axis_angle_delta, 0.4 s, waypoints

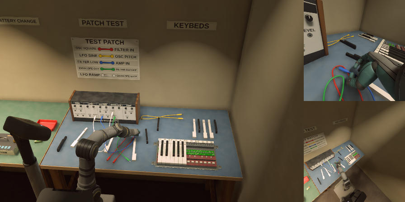R 522 -165 33, 53 13 -84, 24 -97 0, 7, tips 14 25 91, 15 53 92, 6 37 62. Base. Camera -794 -384 1244, 81 6 -58, 7 -100 0

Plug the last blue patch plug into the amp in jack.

position: 2.4 -0.2 -1.1; rotation: 0.46 0.80 -0.38 0.5; gripper: 0.8; thumb: -0.1 0.0 -0.1; index: 0.0 0.0 0.0; middle: 0.0 0.0 0.0
base: 0.0 0.0 0.0
